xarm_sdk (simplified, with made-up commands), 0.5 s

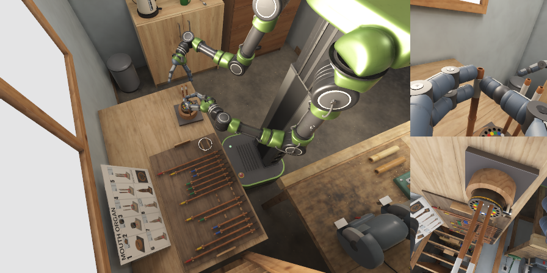R 465 -379 936, 18 66 -73, -91 -18 -38, 126, tips 0 -75 146, 12 74 147, -12 74 147. L 472 -157 1029, 79 -61 -10, -60 -79 9, 3, tips 0 9 144, 12 -10 146, -12 -11 146. Base. Camera 559 502 1911, -12 -43 -90, -96 28 0
right.set_servo_cartesian([464.7, -379.2, 936.0, -152.5, 34.1, -62.3])
right.set_gripper_position(850)
right.move_thumb(0.0, -74.9, 145.6)
right.move_index(11.5, 73.6, 146.7)
right.move_middle(-11.5, 73.6, 146.7)
left.set_servo_cartesian([471.6, -157.2, 1028.8, 139.4, -82.4, 3.0])
left.set_gripper_position(18)
left.move_thumb(0.0, 9.4, 144.1)
left.move_index(11.5, -9.6, 146.2)
left.move_middle(-11.5, -11.0, 145.5)
base.move(0.0, 0.0, 0.0)

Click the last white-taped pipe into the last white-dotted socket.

right.set_servo_cartesian([464.6, -379.2, 935.9, -152.5, 34.1, -62.3])
left.set_servo_cartesian([455.8, -202.5, 1023.7, 59.7, -86.9, 75.9])
left.set_gripper_position(2)
left.move_thumb(0.0, 2.4, 142.1)
left.move_index(11.5, -0.6, 142.2)
left.move_middle(-11.5, -6.0, 143.5)
base.move(-0.1, 0.0, 0.0)
